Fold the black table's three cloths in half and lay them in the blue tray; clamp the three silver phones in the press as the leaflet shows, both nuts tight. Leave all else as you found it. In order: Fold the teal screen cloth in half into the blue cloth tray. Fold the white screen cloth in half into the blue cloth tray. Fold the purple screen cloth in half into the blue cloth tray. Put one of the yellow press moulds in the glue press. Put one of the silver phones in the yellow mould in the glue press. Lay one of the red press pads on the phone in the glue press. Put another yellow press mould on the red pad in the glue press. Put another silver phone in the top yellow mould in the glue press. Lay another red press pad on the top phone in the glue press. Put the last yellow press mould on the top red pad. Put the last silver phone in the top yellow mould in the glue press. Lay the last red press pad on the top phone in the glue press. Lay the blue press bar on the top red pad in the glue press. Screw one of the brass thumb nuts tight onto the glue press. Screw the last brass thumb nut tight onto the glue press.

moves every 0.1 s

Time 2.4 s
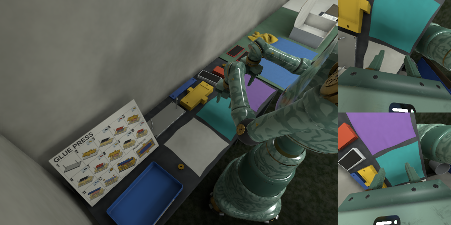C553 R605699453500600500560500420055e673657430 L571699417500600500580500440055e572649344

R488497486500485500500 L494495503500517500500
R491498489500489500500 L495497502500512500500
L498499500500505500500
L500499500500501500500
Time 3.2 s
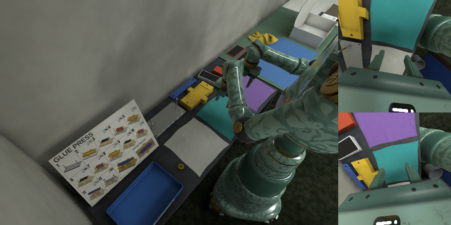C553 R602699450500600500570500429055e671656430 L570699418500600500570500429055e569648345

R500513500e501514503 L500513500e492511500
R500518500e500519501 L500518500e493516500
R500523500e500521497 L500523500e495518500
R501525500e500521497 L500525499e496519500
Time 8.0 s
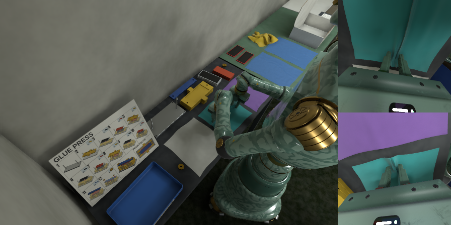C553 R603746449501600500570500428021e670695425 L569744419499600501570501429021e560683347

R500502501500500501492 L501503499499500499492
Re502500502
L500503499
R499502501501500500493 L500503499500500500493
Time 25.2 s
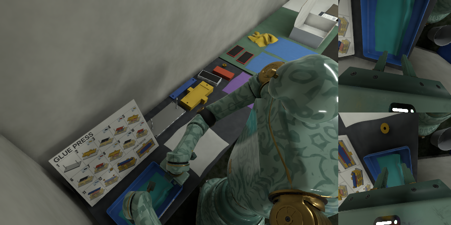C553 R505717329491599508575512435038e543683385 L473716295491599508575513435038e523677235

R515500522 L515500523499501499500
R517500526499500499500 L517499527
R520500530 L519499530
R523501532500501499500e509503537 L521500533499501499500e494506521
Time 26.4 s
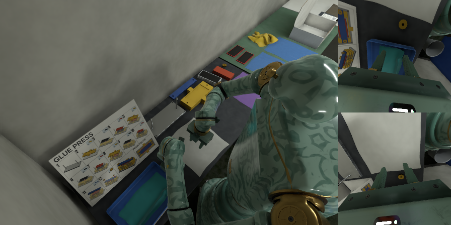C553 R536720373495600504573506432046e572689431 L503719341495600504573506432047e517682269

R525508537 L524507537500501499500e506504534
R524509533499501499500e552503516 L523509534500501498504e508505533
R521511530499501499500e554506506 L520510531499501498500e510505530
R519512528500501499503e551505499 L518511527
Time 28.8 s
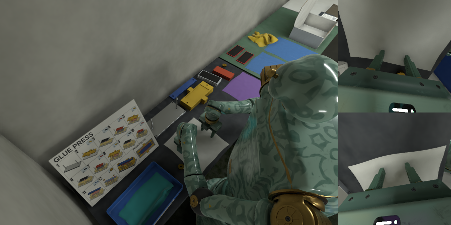C553 R555745401500600500570500429055e625699416 L521743369500600500570500429054e531688297

R500505500e503503489 L501505500
R500505500e502504489 L501505500
L500503500
R500504500
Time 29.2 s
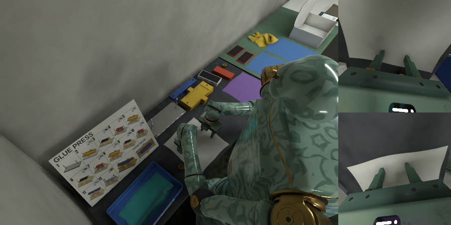C553 R555745401501600500570500429055e626700413 L521744369500600501570501429054e531689297

hold
hold
R500504500500500500490 L500502500500500499490
R500503500500500500490e503502491 L500502500500500499490
L500502500500500500490
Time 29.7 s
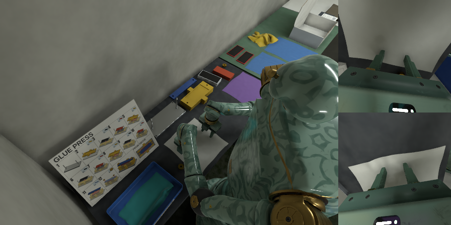C553 R555745401501600500570499429046e626700412 L521744369500600501570501429054e531689297

hold
hold
hold
hold
hold
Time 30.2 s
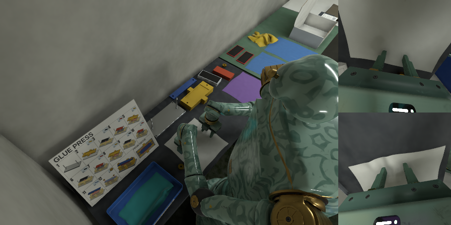C553 R555745401501600500570499429046e626701411 L521744370500600501570501429045e531689297

R500503500500500500490 L500502499499500499492
R500503500500500500490
hold
L501502499500500500500
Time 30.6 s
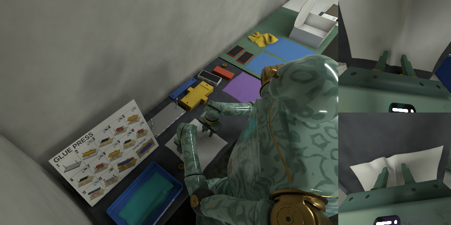C553 R555745401501600500570499429037e626701411 L521744370500600500570500429037e531688298

R500503500500500500492 L501502499500500500492
hold
L500502499
hold
hold
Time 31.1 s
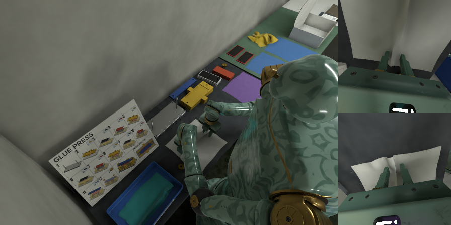C553 R555745401501600500570499429030e626701411 L522744370500600501570501429029e531689297

hold
R500500500 L500500500500500500503
hold
hold
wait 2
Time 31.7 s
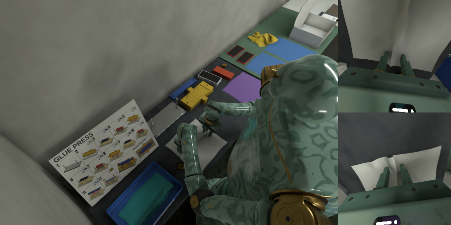C553 R555745401501600500570499429029e626701411 L521744370500600501570501429032e531689297

R500501500 L500501500500500500496
R500502500500500501490 L500502500500499501490
R500502500500500501490
L500502499500500500497
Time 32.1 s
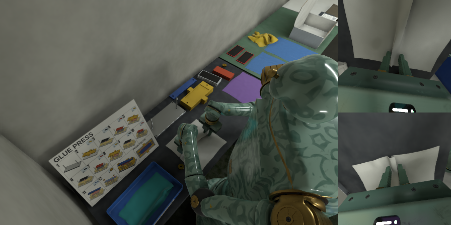C553 R556745400500600500570500429019e626700410 L521744370499600501571502429023e531689297

L500502500500500500490
hold
L500502500500500500509
R499502501500500500491
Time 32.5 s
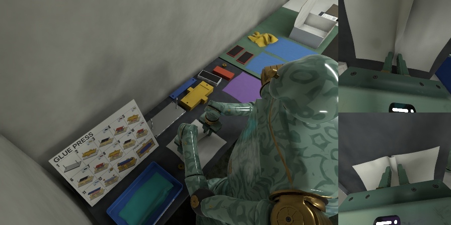C553 R556745400500600500570500429019e626701410 L522744370499600501570502429020e531689297

L500502500500500500494
hold
hold
hold
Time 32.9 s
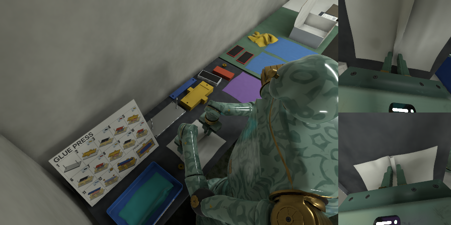C553 R555745401500600500570500429011e626701411 L522744370499600501570502429015e531689297

R500502500500500500496 L500502500500500500492
L500502500500500500492
L500503499
hold
R500502500500500500495
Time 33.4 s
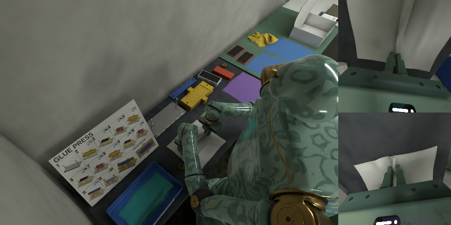C553 R555745401500600499570500429010e626701411 L522744370499600501570502429007e531689297

hold
hold
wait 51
R496491504 L496491502500501499500
R492479507501502500500 L492480505499502498500
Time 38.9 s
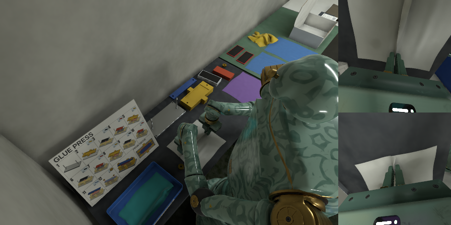C553 R555744401500600500570500429002e625700412 L521743370499600501570501428004e531688298

R491473507 L491474507499501499495
R491472507 L492472508
R492472507e480491529 L492471508
R492472507e480489530 L491472507
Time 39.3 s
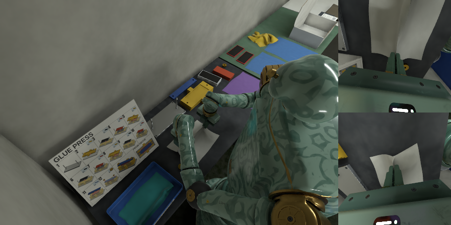C553 R551732404500600501569500427002e617698424 L517731373500600500569500428002e527683302

R491472507e479488529 L491472507
R491472506499500500500e478486526 L491472507
R492472507e479484525 L491471507
R492473506 L492472506
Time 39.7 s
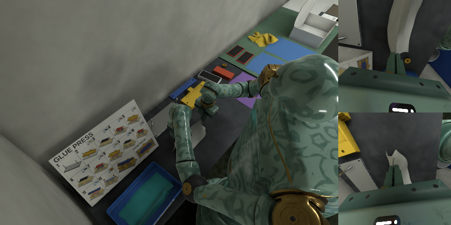C553 R547719408500600500569500427002e608691436 L513718377500600500569500428002e523676306

R492477502501500501500 L492477502501500501500
R491483497502499501500 L491483497502500502500
R489486493502499502500 L490486492
R488487491 L489488490501499501500
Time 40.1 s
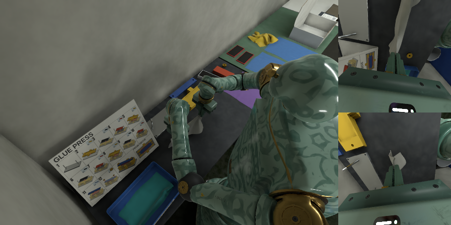C553 R543711407498600503569504428002e598686443 L509710376498600502569503428002e519672305

R487489489501500501500 L488489488502499501500
R485490487501499502500 L486489486502499502500
R484490484 L484491483
R483491482500499501500 L483492481
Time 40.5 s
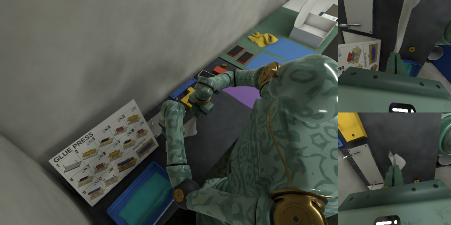C553 R536706401496600504570506429002e585682445 L503705370496600504570506429002e515671298

R481492480 L482493480500499500500
R479493479500499501500 L481493478501498501500e493501482
R478494477 L480494476
R478495476500499500500 L480496475500499500500
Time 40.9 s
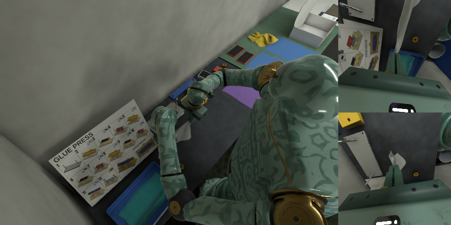C553 R527703392495600505571507430002e570678442 L494702360495600505571508430002e511670290

R478495476500498500500 L479496475
R477496475 L478496474500499500500
R477497474 L478497473
R477497474499499501500 L478498472499498500500e498500482
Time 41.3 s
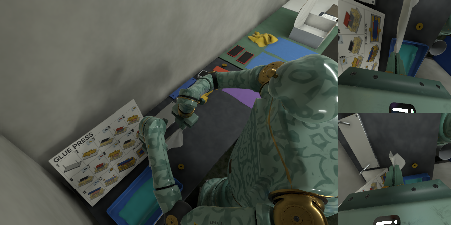C553 R516702381495600505572507431002e556676433 L484701349495600505572507431002e508669280

R476498474499498500500 L477498473
R476499474 L478499473
R477499474 L478500473500499500500
R478499474499499501500 L478500473
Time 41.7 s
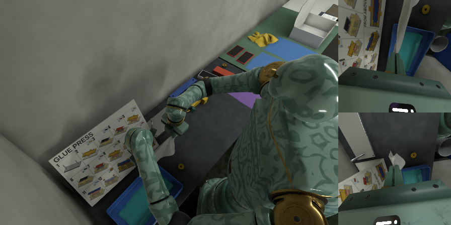C553 R505701370496600505573506432002e546675421 L474700337495600505573506432002e508669273

R478500475499499500500 L479500474499499499500
R478500476499499500500e486497474 L481500476e499499491
R480501477499499500500 L481500477499499500500e500500493
R481501478499499500500 L482501477499499500500e500499493
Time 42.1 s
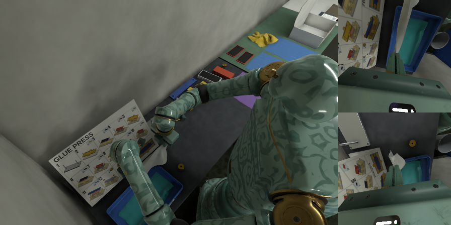C553 R496701359497600504574505433002e539674409 L464701326497600503574505433002e507668269

R482501479 L483501478499499500500e499498494
R483501481498500500500 L484501480499499500500
R484502483498500500500 L485501482499499499500
R486502484499499500500 L486502484
